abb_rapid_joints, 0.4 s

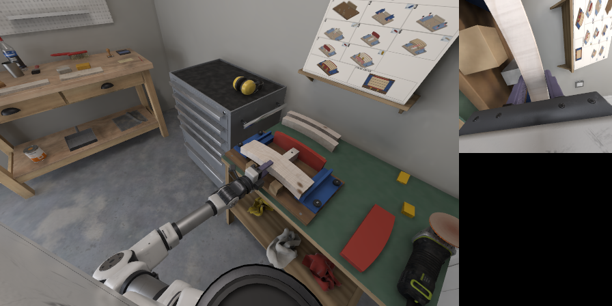R joints -97 60 115 115 133 -7 86, 761 61 92, 88 -47 0, -1 -2 100, 37. Torso joints 668. Base. Head 22 45. Camera 246 31 662, 66 27 -71, 37 -93 0
MoveAbsJ [-96.8,59.8,114.9,115.2,133.0,-6.8,86.1], vmax, fine, tool0;
g_MoveTo 37.4;
Set_torso [667.8];
Set_base [0.0,0.0,0.0];
Set_head [22.0,44.9];

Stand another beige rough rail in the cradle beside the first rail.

MoveAbsJ [-95.3,58.7,113.6,114.2,132.9,-6.1,86.4], vmax, fine, tool0;
g_MoveTo 0.0;
Set_base [0.3,0.0,0.0];
Set_head [21.9,44.9];
